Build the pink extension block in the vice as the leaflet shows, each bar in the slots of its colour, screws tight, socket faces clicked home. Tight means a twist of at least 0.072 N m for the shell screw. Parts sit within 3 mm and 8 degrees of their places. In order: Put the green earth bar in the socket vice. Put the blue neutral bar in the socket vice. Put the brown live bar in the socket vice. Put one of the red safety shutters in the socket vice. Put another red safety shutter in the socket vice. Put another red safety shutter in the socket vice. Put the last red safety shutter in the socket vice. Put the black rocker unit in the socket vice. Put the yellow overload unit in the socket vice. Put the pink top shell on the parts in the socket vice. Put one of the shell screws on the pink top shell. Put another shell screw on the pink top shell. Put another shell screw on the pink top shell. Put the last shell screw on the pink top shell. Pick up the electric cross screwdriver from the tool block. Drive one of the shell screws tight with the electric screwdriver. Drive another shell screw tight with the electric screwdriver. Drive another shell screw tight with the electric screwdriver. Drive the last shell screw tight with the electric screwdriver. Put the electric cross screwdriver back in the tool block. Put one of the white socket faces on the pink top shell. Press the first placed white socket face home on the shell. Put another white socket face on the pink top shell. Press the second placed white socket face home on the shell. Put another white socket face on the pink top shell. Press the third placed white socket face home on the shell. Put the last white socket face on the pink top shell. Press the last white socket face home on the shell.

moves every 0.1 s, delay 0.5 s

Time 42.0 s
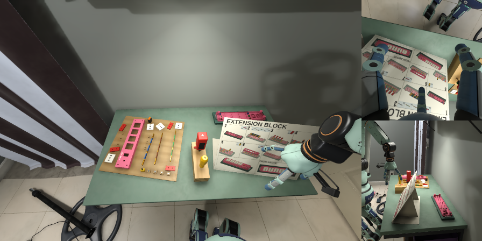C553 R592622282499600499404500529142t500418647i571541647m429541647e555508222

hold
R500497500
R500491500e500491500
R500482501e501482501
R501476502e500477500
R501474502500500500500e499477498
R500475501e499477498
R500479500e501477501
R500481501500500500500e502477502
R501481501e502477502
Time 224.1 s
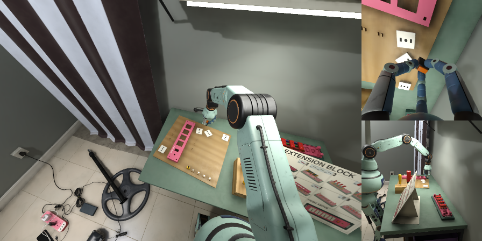C553 R549683382500600500561500579016t500483646i513507646m486508646e553572309

B500466500
B501468500
B501471499
B500474499
B500478500
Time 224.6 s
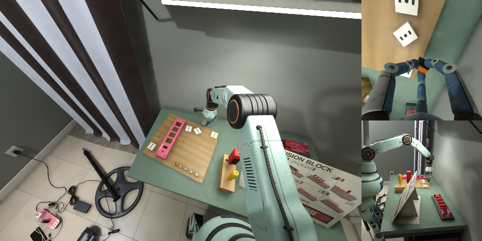C553 R549683382500600500561500579016t500483646i513507646m486508646e553572309

B500483500
B500488500
B500493500
hold
hold
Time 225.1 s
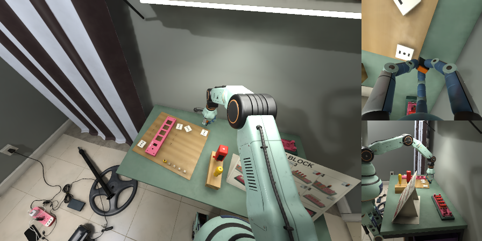C553 R549683381500600500561500579016t500483646i513507646m486508646e552572309

R502495499
R507490498500499500500
R522490494500498500500
R536495490500497500500
R547498487500496500500
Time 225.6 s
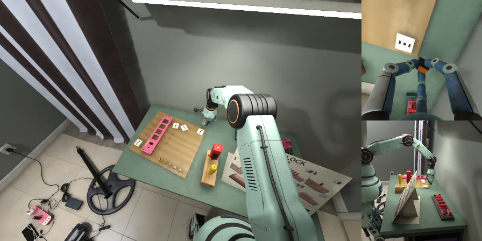C553 R549683382500600500561500579016t500483646i513507646m486508646e553572309

R554498485499495500500
R557499484499495500500
R558499483500495500500
R558499483500494500500
R558499484500494499500t500506497i492497496m507496497
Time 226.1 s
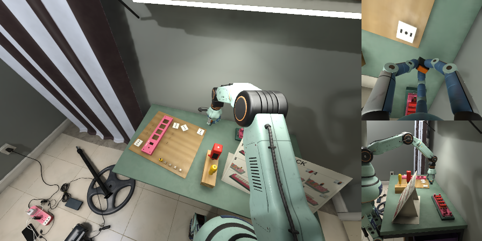C553 R558680379500600501559500581016t500483646i513507646m486508646e558567308

R557499484499495499500
R557499484499495500500
R556499484500495500500
R556499484500495499500
R557499484500495499500
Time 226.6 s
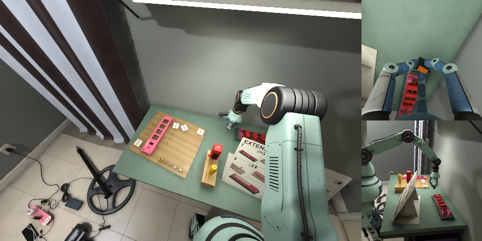C553 R588679370499600500551500586016t500483646i513507646m486508646e574562304

R557500483499495500500
R556500484499495500500
R556500484500495499500
R555500484500495499500
R550500486500496499500
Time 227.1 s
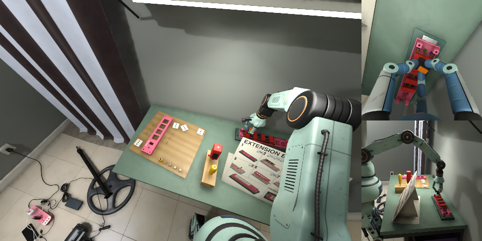C553 R619679362499600500542500591016t500484646i513508646m485508647e591564299

R543501488500496499500i492495496m508497496
R534502490500497500500
R522508494500498500500
R511515497
R504515499
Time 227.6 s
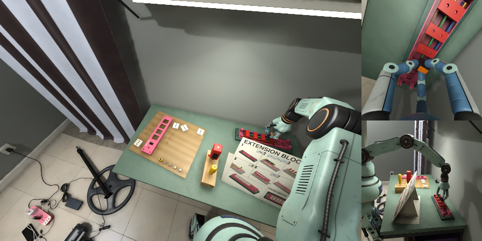C553 R650679353499600499533501595016t500484646i513508646m485508647e607571293

R501510500
R500505500
hold
hold
hold
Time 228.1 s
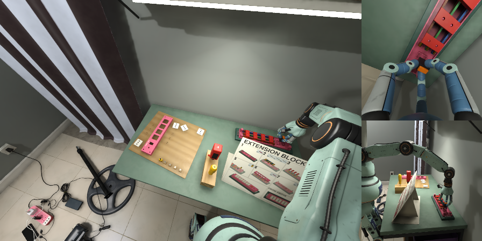C553 R666682348498600499528501596016t500484646i513508646m485508646e615582290

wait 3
R499503499502499499500
R498506499503498499500
R498505499502499499500t500505498m509498496
R499505499
R500505499501500499500
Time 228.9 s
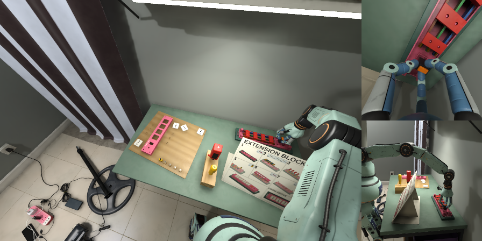C553 R666685348499600499528501596016t500484646i513508646m485508646e615583290

R500505500
R500505500
R500505500
hold
hold
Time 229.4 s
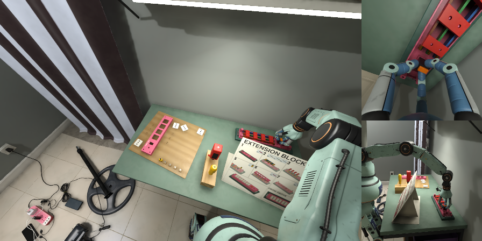C553 R666688348501600502527498596016t500484646i513508646m486508646e615581290

hold
Rt500504498i492498496m508497497
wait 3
R499502500
R499499500500501499500
R499498500501501498500
R499497500501501498500
hold
R500498500
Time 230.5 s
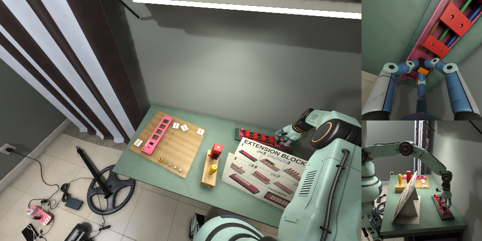C553 R666688348501600503526497596015t500485645i513507646m486508646e615581290

hold
Ri491498497m509496496
hold
hold
hold
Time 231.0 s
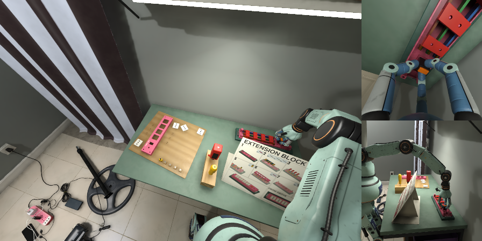C553 R666687348504600504528495596015t500485645i513507646m486508646e614578290

R500502500500500499500
R500503500
R500504500500500498500
R500505500499500497500
R499505500
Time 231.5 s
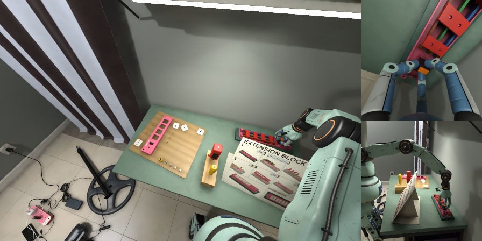C553 R665687348504600504528495596015t500485645i513508646m486508646e614578290

R499506500500500499500
R500505500500500499500
Rt500502499m509497496
R499504500
hold
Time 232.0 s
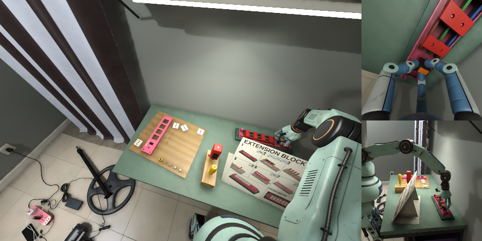C553 R666688348507600504528495596015t500485645i513508646m485508646e614578290

hold
hold
hold
R502504501500500502500
R504504502500499504500m511498496
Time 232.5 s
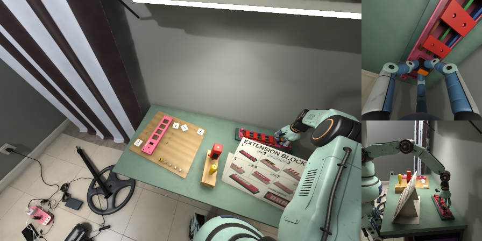C553 R666689348508600504528494596015t500485645i512507646m485508646e613578291

R505503503500499504500
R504502503501500503500
R503500502
hold
R502501501500500500500
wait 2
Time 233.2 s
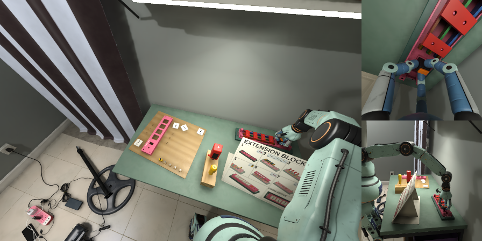C553 R667690348503600504527495596015t500484645i513506646m485507646e615582290

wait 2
R503501501504500498500
R503501501508500496500t500502500i490500496m511498495
R503502502509501496500
R503504502508501496500
R504505502506500497500
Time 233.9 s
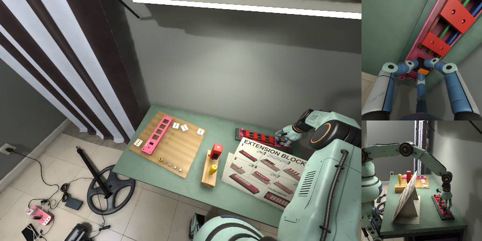C553 R667689348502600504528495596015t500484645i513506646m486507646e616583290

R504507502
R504507503t500505498m508499496
R503507503
Rt500507497i490499497m506498498
hold
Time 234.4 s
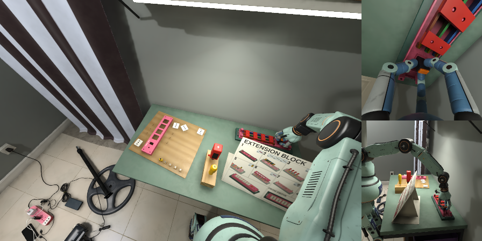C553 R668690349507599515528484595016t500482646i514505646m487506645e616576288

hold
hold
hold
hold
hold
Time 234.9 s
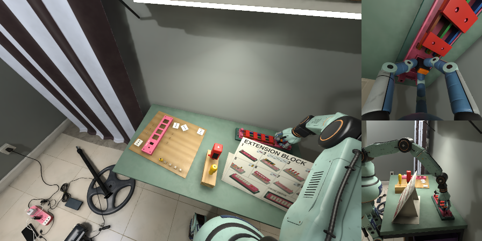C553 R668691349508598517527481594016t500481646i515504645m488505644e616576288

R502502502
R500499502500501499500
R499496501500501498500
R497493500
R496492499500500498500t500506498i490497496m508498496
R497494499
R498497499
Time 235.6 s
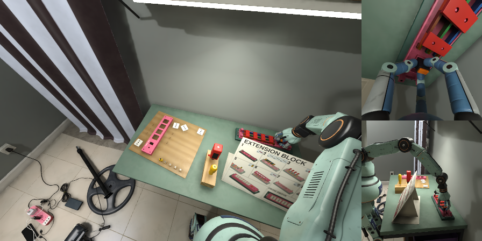C553 R667691348508598517528481594016t500481646i515504646m487505645e616575288

hold
hold
hold
hold
hold
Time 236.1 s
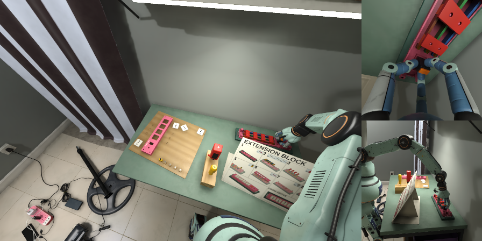C553 R666688348511598517528481594016t500483646i515506647m487506646e614571288

hold
R500501500501500499500
R500503500502499499500
R500505499502498498500t500504499i490495495m509497496
R501506498503498498500
R501505499503498498500
R501506499502498498500
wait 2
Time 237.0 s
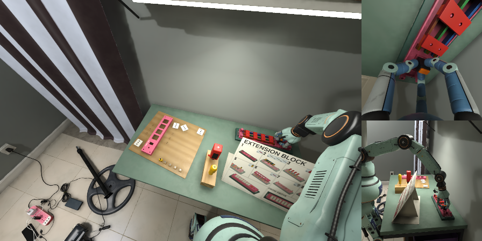C553 R666689348512597519526479594015t500483646i515506647m487506646e613570287

hold
hold
hold
Rt500503499i492496496m511498495
hold
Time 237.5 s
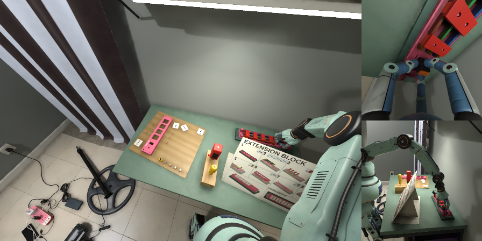C553 R666690348514596523523474594015t500483646i514506646m486507646e614570287

hold
R499503500499500497500
R498501500499500494500
R497500501498501490500
R498498501498502488500
R498498501499501491500
R499498501500500494500i490497496m511496494
R499499501i490498496m510496495
hold
Ri489498496m509497496
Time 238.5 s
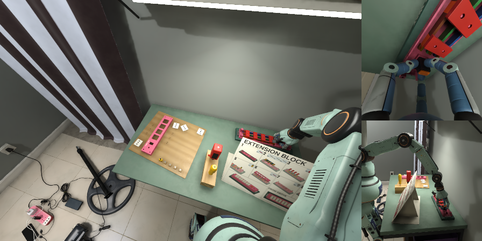C553 R666689347525595521521474594015t500484646i514506646m486507646e611568288

hold
Rm509496496
hold
Rm509496495
Ri489499495
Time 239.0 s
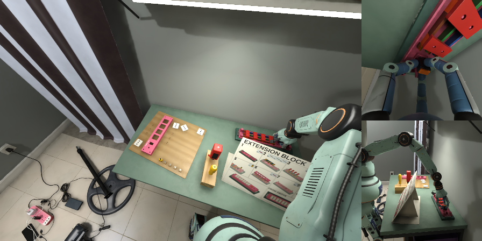C553 R666689348532592521520472594015t500483646i515505646m488507645e608566289

hold
hold
R501501499499501503500
R501502499500501506500
R502504500500501509500
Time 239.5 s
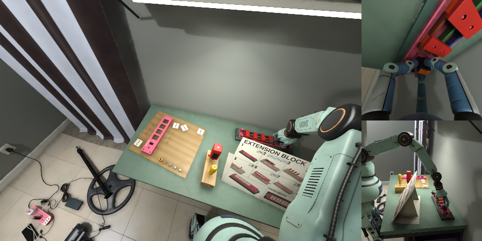C553 R666689348532592520520472594015t500483646i515505646m488507645e608566289

R502504499500501511500m509497496
R501503500501501509500
R501503500501501506500
R500501500500500503500
R500500500i489498496
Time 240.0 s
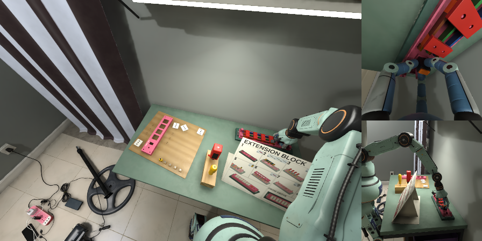C553 R666689347527594520522474594015t500483646i515506646m487507645e609567289

Ri488498495
hold
hold
hold
hold
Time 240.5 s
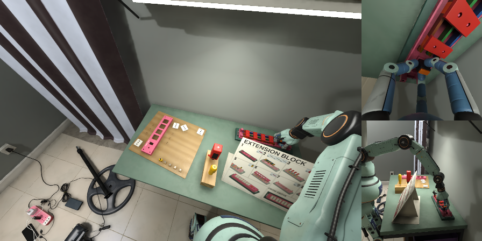C553 R666691347515597520526477594015t500483646i515506646m487507645e613571288

Rt500501500i494499498m505498498
Rt500499500i499500500m501500500
Rt500498500i502501500m498501500
Rt500496500i504502500m497502500
Rt500496500m497502500
Ri502502500
Ri502503500m498502500
Ri501503500m498502501
hold
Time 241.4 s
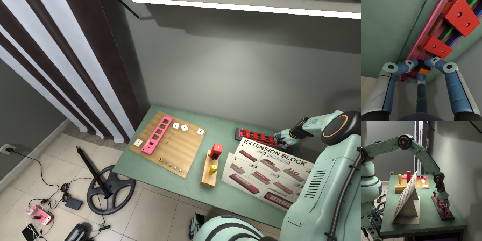C553 R666691347515597520526477594019t500482646i516506647m486508646e613571288

Rm498501501
Ri500501500
hold
hold
R500493500
R499486500
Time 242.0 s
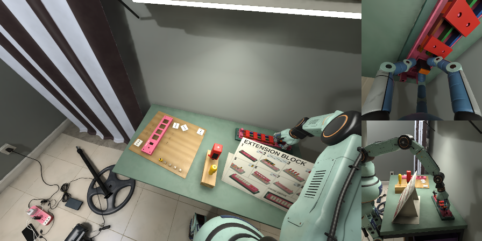C553 R666691347515597520526477594027t500478647i519510647m482511646e613571288

R492483500
R481484501
R465489504499500501500
R450497506498500502500
R442500507498500502500
R438500507498500502500
R439500506498500502500
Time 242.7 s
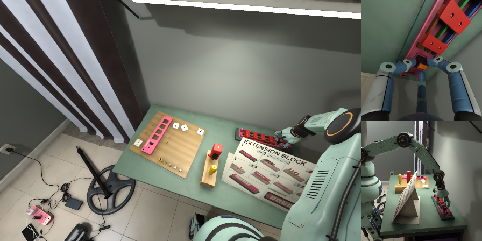C553 R664686347515597520526477594028t500478647i519511647m481511647e612566287

R439500506498500502500
R438500506498500502500
R437500506498500502500
R438501505498500502500
R437500503498500502500
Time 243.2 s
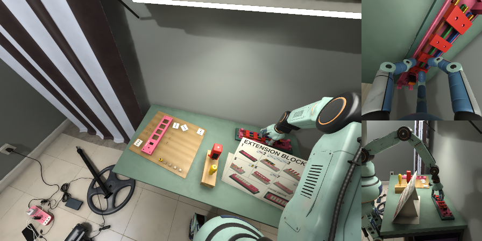C553 R638683350514598517527479594028t500478647i519511647m481511647e598556291

R438500500498500502500
R438500499498500502500
R439500497498500502500
R439500494498500502500t500494500i504503500m495503500
R439500491498500503500
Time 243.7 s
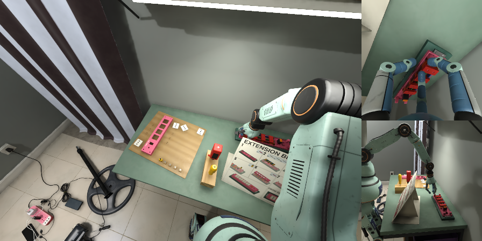C553 R604683353511598514528483595028t500478647i519511647m481511647e581551295

R438501489498500503500
R440501488498500502500i502501500
R440500485498500502500
R441500483498501502500
R441500482498501502500
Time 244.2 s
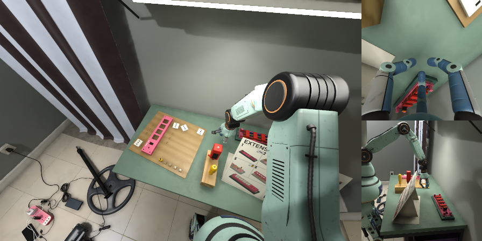C553 R571683352509599511528487595030t500477647i520511647m480511647e563548297

R441500479498500502500
R442500477498500503500
R444500477498500503500
R443500476498500502500
R442500475498500502500
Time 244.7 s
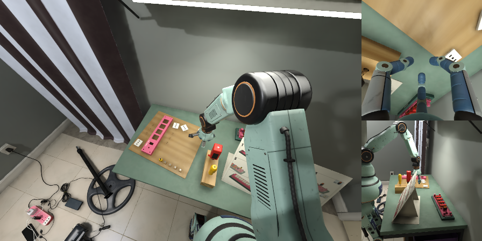C553 R538683344506600507529491595039t500472647i523514647m476514647e544546295

R443500476498500502500
R448500478498500502500
R453500480498500502500
R461501484498500502500
R469500487
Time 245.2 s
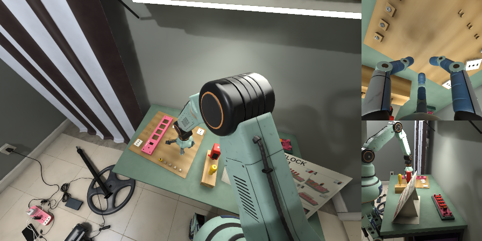C553 R506683332504600504530495595039t500472647i524514647m476514647e526546290

R480500491
R488500495499500501500
R495500498
R499500500
hold
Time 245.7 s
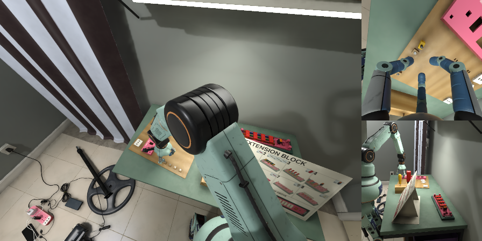C553 R479683320501600501530499595039t500472647i524514647m476514647e511548284

hold
hold
R500500500
hold
hold
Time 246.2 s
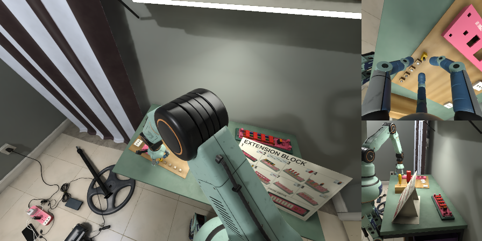C553 R473683317500600500530500595039t500472647i524514647m476514647e508549282

R500506501500499500500
R500513502
R500519502500499500500
R500521501
R500518501501499500500
R501514500
R500510500
R500508500
hold
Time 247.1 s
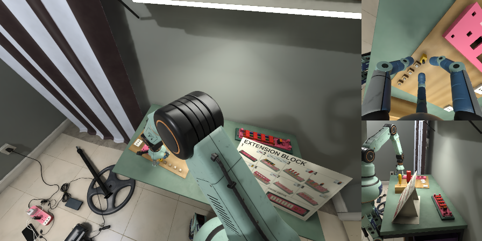C553 R473688318500600500529500596039t500472647i524514647m476514647e506553284

hold
R500500500
Rt500505500i496497500m504498500
hold
Rt500505500i496497500m504498500
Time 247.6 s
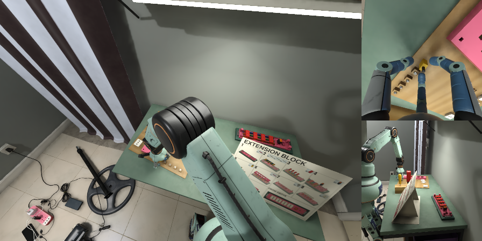C553 R473695318500600500528499596039t500472647i524514647m476514647e504558286

Rt500505500i495497500m500499500
Rt500505500i495498500
Rt500505500i495498500
Rt500505500i495497500
Rt500505500i495497500
Rt500505500i495497500
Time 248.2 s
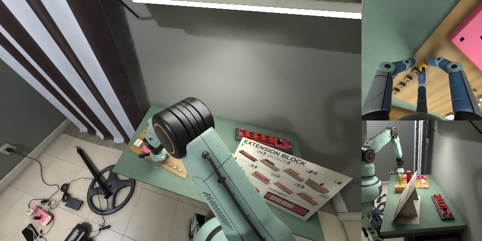C553 R473696318500600501528499596032t500477647i520511647m478513647e504558286

Rt500505500i495497500
Rt500505500i495497500
Rt500505500i495497500
Rt500505500i495497500
Rt500505500i495497499
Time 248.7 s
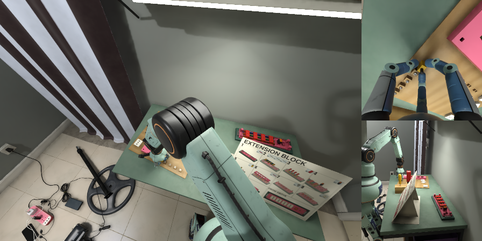C553 R473696318500600501528499596022t500484647i514508647m478513647e504558286

Rt500502499i496498498m503497499
Rt500504497i493496495m508495497
Rt500502497i495497496m506495497
Rm505496498
Rm503497499
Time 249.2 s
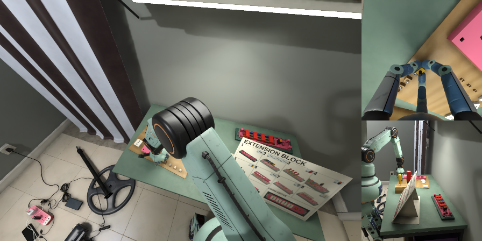C553 R473696318500600501528499596012t500492647i507504648m478513647e504558286

Rt500503499m502497499
Ri496498498
Rt500502499i498499499m501499499
Rt500500499i499500500m501500500
Rt500497500i502501500m498501500
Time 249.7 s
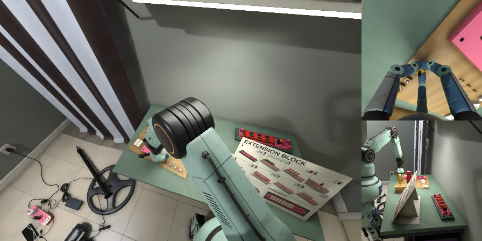C553 R473696318500600501528499596008t500492646i506503646m481512646e504558286

Rt500495500i504502500m496502500
Rt500486500i515509499m490505500
Rt500483501i518511500m487506501
Ri514508500m491504500
Rm498500500
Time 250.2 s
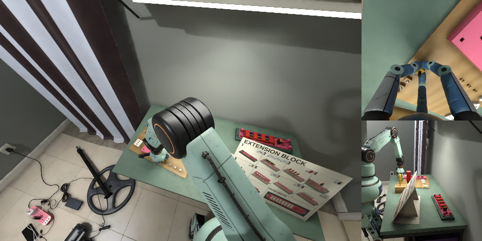C553 R473696318500600501528499596009t500492646i506503647m481513646e504558286

Rm504497500
Rm507496500
R500496500m506496500
R500489500
R500481500m502499500
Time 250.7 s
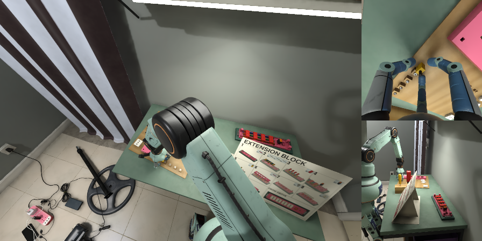C553 R473696318500600500528499596041t500475647i522512646m469518647e504558286

R500474500
R500476500
R500483500499500500500
R500491500
R500497500
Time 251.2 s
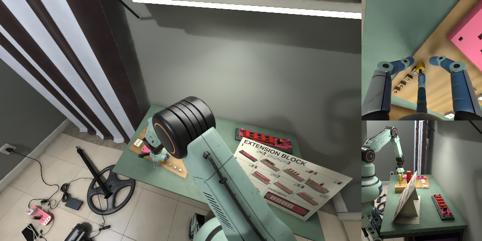C553 R473694318500600501528499596039t500473647i524513646m476514646e505556285

R500499500
hold
hold
hold
hold
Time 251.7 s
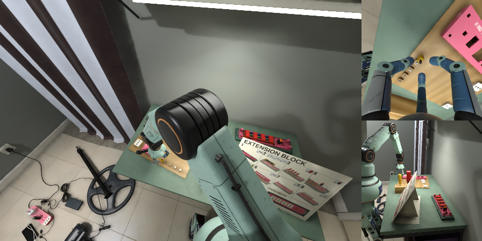C553 R473683318500600500528500596039t500473647i524513646m476514646e508549282

hold
R500500500500494500500
R501500500500486500500
R501500501500476500500
R501500501500468500500
R502500500501465500500
R502500500501464500500
R502500501500463499500
